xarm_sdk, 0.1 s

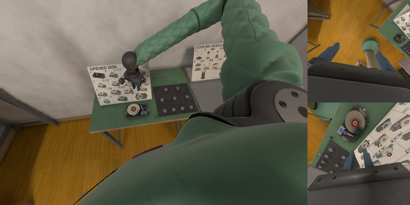R 570 -180 208, 0 0 -100, 86 51 0, 25. L 549 500 642, 0 0 -100, 0 -100 0, 110. Base. Head -32 58. Camera 120 -33 770, 45 -28 -85, -52 -85 1
right.set_servo_cartesian([570.0, -180.5, 208.4, -180.0, 0.2, 120.5])
right.set_gripper_position(192)
left.set_servo_cartesian([548.6, 499.7, 642.1, 179.9, 0.1, 0.0])
left.set_gripper_position(850)
base.move(0.0, 0.0, 0.0)
head.move(-31.6, 57.8)

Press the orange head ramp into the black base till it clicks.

right.set_servo_cartesian([612.5, -186.7, 241.5, -180.3, 0.0, 111.7])
left.set_servo_cartesian([548.6, 499.5, 641.8, 179.9, 0.1, 0.0])
head.move(-31.4, 57.7)
